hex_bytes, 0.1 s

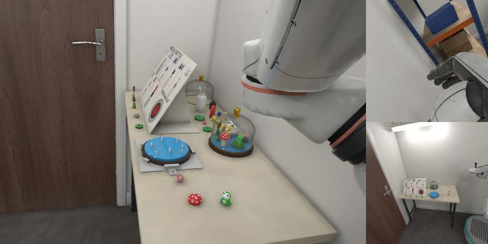R 348 151 124, 92 40 1, -3 10 -99, 136, tips 21 -16 175, 30 148 177, 6 149 178, -18 150 173, -40 147 146. Base. Camera 1233, 4 42 91, 100 -9 0

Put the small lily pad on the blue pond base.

801804800800800800000800800800800800800800800800800800800800800800840936798
